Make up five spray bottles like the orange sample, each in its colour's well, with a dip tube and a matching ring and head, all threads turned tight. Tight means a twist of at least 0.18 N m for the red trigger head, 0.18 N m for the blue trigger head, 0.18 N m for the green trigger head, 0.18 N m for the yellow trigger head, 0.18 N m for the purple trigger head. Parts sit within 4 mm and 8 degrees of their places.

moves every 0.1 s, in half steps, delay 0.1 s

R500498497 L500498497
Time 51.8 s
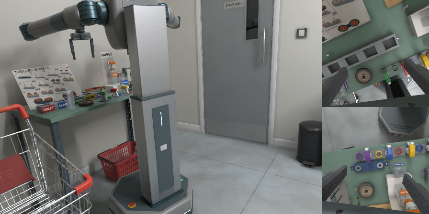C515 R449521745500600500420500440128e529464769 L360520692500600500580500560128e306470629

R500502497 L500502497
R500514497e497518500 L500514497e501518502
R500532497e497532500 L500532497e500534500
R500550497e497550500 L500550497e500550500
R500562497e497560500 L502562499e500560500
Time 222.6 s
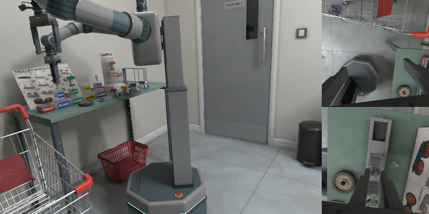C515 R325552643500600500422500562024e367460713 L362504553500600500409500542128e414460490

R530414602503520503500e539438587
R540428633503526503500e552440613
R545444652504530505503
R549460662504532505506
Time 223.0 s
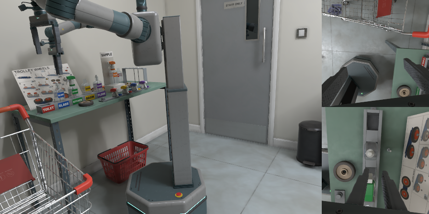C515 R329538659498600501429498571032e376448732 L363504553500600500409500542128e414460490

R551470665502532506500
R551480668502534506503
R553486667502534506500e589494632
R551490668504534505503e593500625
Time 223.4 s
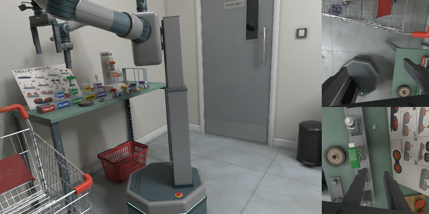C515 R336534686494600503443495582038e389445755 L362504553500600500409500542128e414460490

R553492667502532506500e600508620
R551496668502532506503e604522616
R553498667502532506500e610530611
R551500668502534506504e615546607
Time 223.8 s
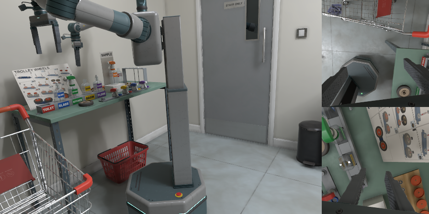C515 R343533709492600504458492590044e402446770 L362504554500600500409500542128e414460490

R550502667502534506500
R551504665501534507503
R551504665501532507500
R553506667501532507503
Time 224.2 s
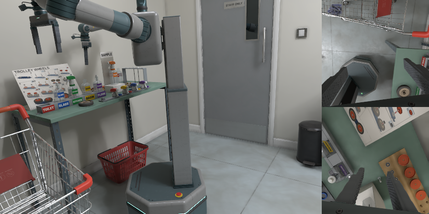C515 R352533739489599507478491597051e427457791 L362504554500600500409500542128e414460490

R553506667501532507500
R551508665501534507503
R549508665501534507500
R550510667501534507503
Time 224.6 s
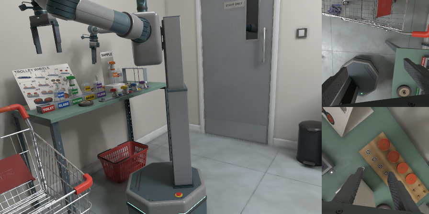C515 R360535766486599508496491600057e447471801 L363504554500600500409500542128e414460490

R550510667502532509500
R553512667502532509504
R551512665500532510500
R551512665499532508503
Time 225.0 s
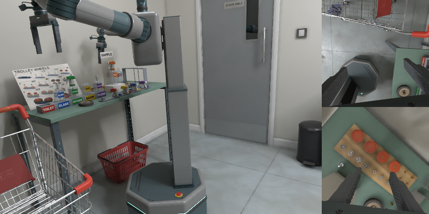C515 R367537793483598510514492599064e463483804 L362504554500600500409500542128e414460490

R550512667499532508500
R550514667500532510503
R550516667500534510500
R549520665500534510503e532524497
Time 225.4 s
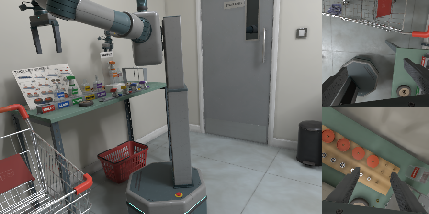C515 R375539819480597512532495595070e473489804 L362504554500600500409500542128e414460490

R549522665500532510500e519522497
R546528659500530510503
R543534649500528510500
R538538627499524508500
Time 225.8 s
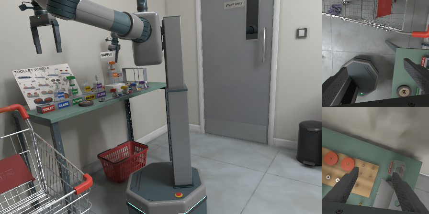C515 R383544845477596514548498588076e476492803 L362504554500600500409500542128e413460490

R528536591501518507500
R516530554501512504500
R506516526
hold
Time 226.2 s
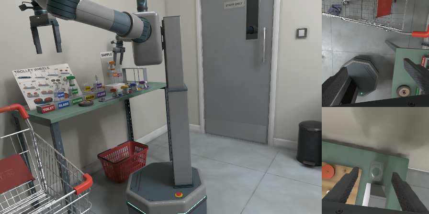C515 R387550859476596515556501583076e476492803 L362504554500600500409500542128e414460490

hold
hold
hold
R500512497
R499530496502500499491
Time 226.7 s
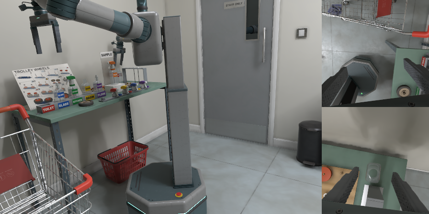C515 R387551861476596516557501582076e475491804 L362504554500600500409500542128e413460490

R499564496
R499588496501500502491
R502592499
R503578497
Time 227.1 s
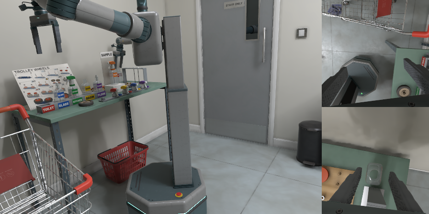C515 R387560860476596517557500582062e475491804 L362504554500600500409500542128e413460490

R503556497e487486503
R503536497
R503518497
R500506497500500500477
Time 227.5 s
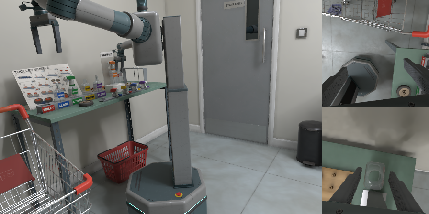C515 R387571860476596517557500582062e474490804 L362504554500600500409500542128e414460490

R502500499
hold
hold
R503496497
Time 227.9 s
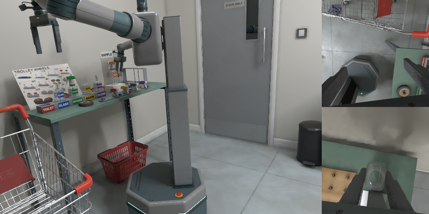C515 R387572860476596517557500582042e473489804 L362504554500600500409500542128e414460490

R503482497500500500497
R502464496500500500497
R500430490500498500500
R495402475500496500500
R484386443500490497500
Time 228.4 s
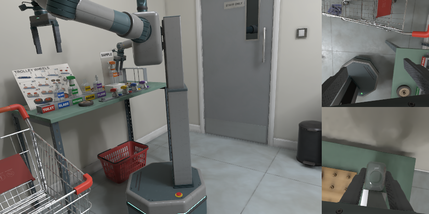C515 R387566860476596517557500582042e475489804 L362504554500600500409500542128e414460490

R473386408500484497500
R462402379501478494500
R456418360499474496500e490496500
R452436348499472496500e483494501
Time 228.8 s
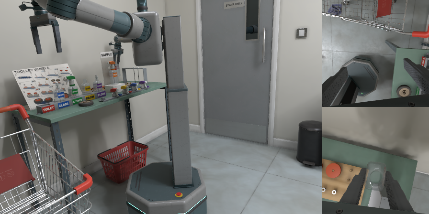C515 R382549846476596515549499587042e477489804 L363504554500600500409500542128e414460490

R450448339499470496500e473490502
R449458335498470494500e463480502
R449464332498470494500e452476501
R448470330496470495500
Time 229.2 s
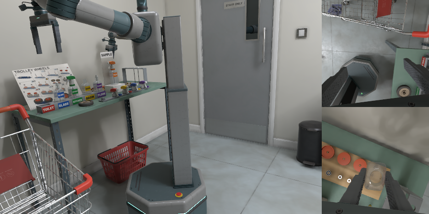C515 R374541821476597511535498594042e472487804 L362504554500600500409500542128e413460490

R448472330496468495500
R448474330497468497500
R449474329497468497500
R450474331497468497500
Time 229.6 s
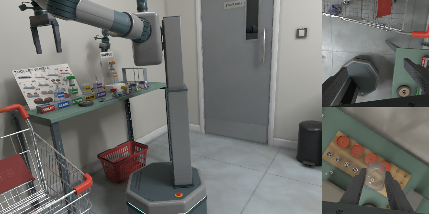C515 R365537795477597507519498598042e462482804 L362504554500600500409500542128e413460490

R449472332497470497500e399448482
R449472332497470497500e397446479
R447472333496470498500e390442471
R449472332496468498500e387442464
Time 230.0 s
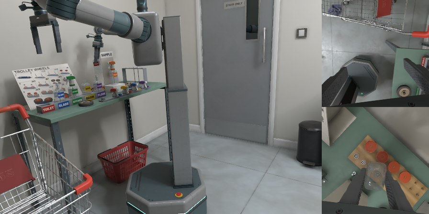C515 R357533771478597503504498600042e450476802 L362504554500600500409500542128e413460490

R450472333497468500500e382444455
R450472333497470500500e381446448
R449472335497470500500e379448439
R449472335497470500500e377452430
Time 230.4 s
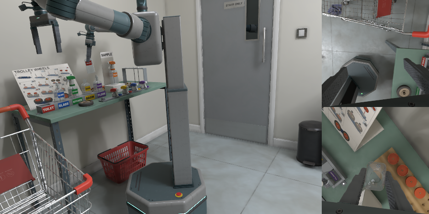C515 R347528742479598498485499599042e428465793 L362504554500600500409500542128e414460490

R449472335496468501500e381452422
R450472333497468503500
R450472333497470503500
R450472333497470503500
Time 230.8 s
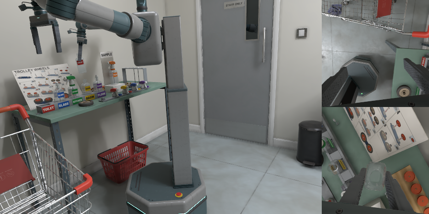C515 R339524715480598493468500595042e409457780 L362504554500600500409500542128e414460490

R449472335497470503500e393468393
R450472336497470503500e398470387
R450472336497470503500e405474382
R450472336495470504500e411480377
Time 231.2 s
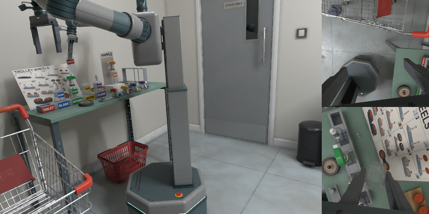C515 R330520689481597489453501588042e392452763 L362504554500600500409500542128e414460490

R449474335495470504500
R449480335497470505500
R450490336497470505500
R450508339497470505500
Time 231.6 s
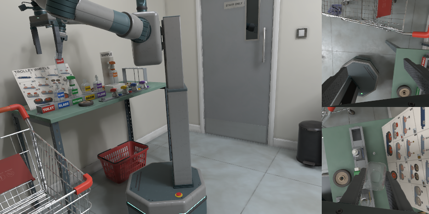C515 R321516662482597484439501579042e379450742 L362504553500600500409500542128e414460490

R449528342497470505500
R454558354497472505500
R458586368495476507500e451560382
R466616393497480505500
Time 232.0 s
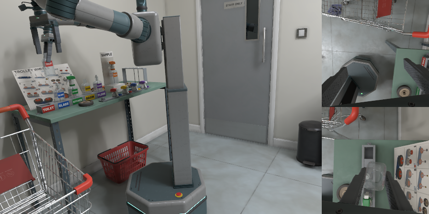C515 R313522637483596480427501568042e370456721 L362504553500600500409500542128e414460490

R474636418497484505500
R482644444
R489640468498494504500
R496616485
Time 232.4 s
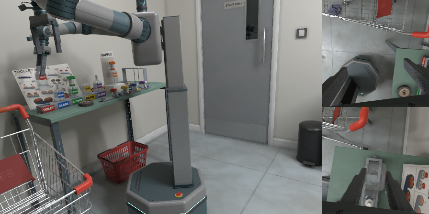C515 R308543623483596477421501561042e365469710 L362504553500600500409500542128e414460490

R501582494
R503546500
hold
R503506503
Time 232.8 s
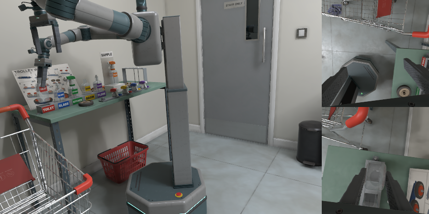C515 R308556622482596477421500561042e365475709 L362504553500600500409500542128e414460490

hold
hold
hold
hold
hold
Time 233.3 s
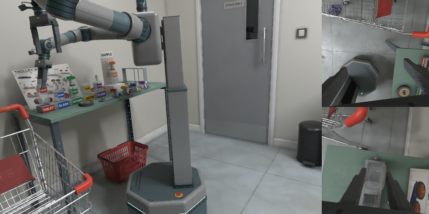C515 R308557622482596477421500561042e365476709 L362504553500600500409500542128e414460490

R502498506
R504498507
hold
hold
hold
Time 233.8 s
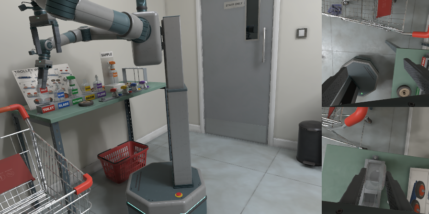C515 R308557623482596477421500561042e365476709 L362504553500600500409500542128e414460490

hold
R501506502
R502514499
R503522500
R503524500
R503530503
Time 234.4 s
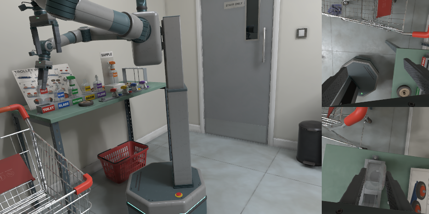C515 R308559622482596477421500561042e365478709 L362504553500600500409500542128e414460490

R503534503
R503542503
R501544502
R503540500
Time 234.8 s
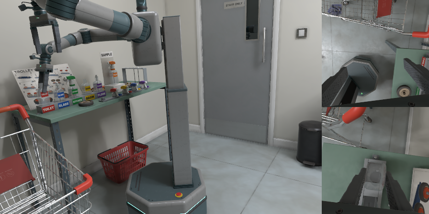C515 R308564622482596477421500561042e364481709 L362504553500600500409500542128e414460490

R504530502
R503516503
hold
hold
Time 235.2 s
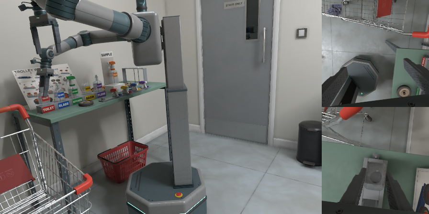C515 R308570622482596477421500561042e364484708 L362504553500600500409500542128e414460490

hold
R501498502500498500516
hold
hold
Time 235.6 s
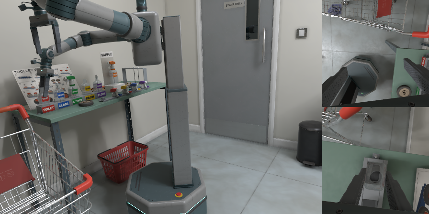C515 R308570622482596477420500560056e364484708 L362504553500600500409500542128e414460490

R504498502
R504496502
R504484502
R503464503
R501428502
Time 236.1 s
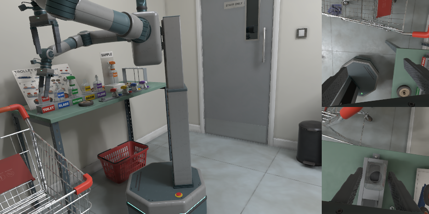C515 R308570622482596477420500560058e364484708 L362504553500600500409500542128e414460490

R504396505500500500503e504440507
R512370521e505420519
R526360541503500497509
R542366572505500496500
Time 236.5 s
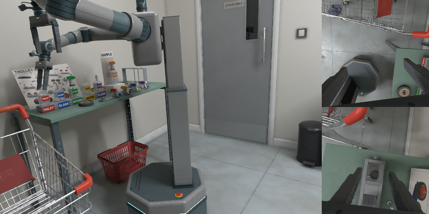C515 R308554624482596477420500560069e365472712 L362504553500600500409500542128e414460490

R555380597506500495508
R566398620508500494500
R573412632509500492508
R578424638511500491500
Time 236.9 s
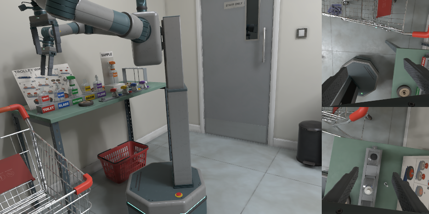C515 R317535638484597480420499560085e371460728 L362504553500600500409500542128e414460490

R581434641512500490509
R583442644512500490500
R583446647512500490508e567466608
R584448648511500491500e574470608
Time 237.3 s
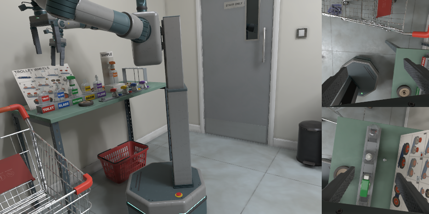C515 R327525658488598485420499560094e378455742 L362504553500600500409500542128e414460490

R584448648511500491509e578474604
R584448648511500491500e582480599
R584448648512500490508
R583448647512500490500
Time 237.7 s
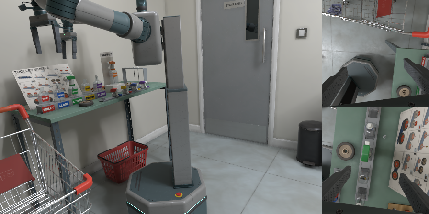C515 R340517681492599490420499560111e391450760 L362504554500600500409500542128e414460490

R582448645511500488507
R578450638509500490500
R572456627511500491500e581502566
R557464601509500492500
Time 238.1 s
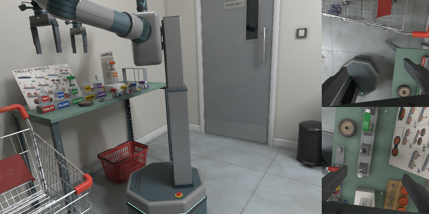C515 R354508706497600496420500560126e409449778 L362504554500600500409500542128e414460490

R542474572
R524486542
hold
hold
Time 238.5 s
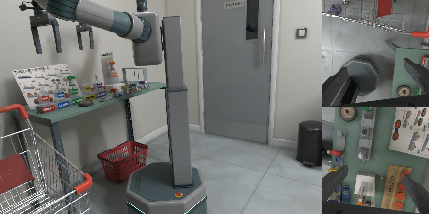C515 R360504718499600499420500560126e415450782 L363504554500600500409500542128e414460490

R504498502
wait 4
R503500497
hold
hold
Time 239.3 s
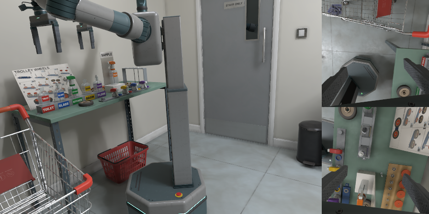C515 R361504718500600500420500560126e415450782 L362504554500600500409500542128e414460490

R502498499
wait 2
B499498498
B496493493
B492485486
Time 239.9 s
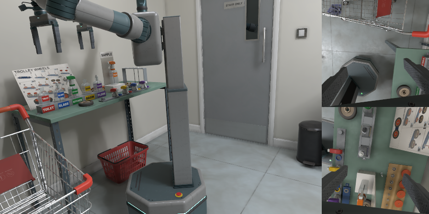C515 R361504719500600500421500561126e417450784 L362504555500600500410500543128e413460492

B488477478
B483469471
B479462464
B476456458
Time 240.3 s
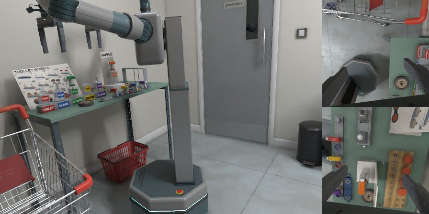C515 R376504743500600500426500567126e437450802 L363504579500600500414500550128e408460511

B473451453
B470447449
B467444445
B466442442
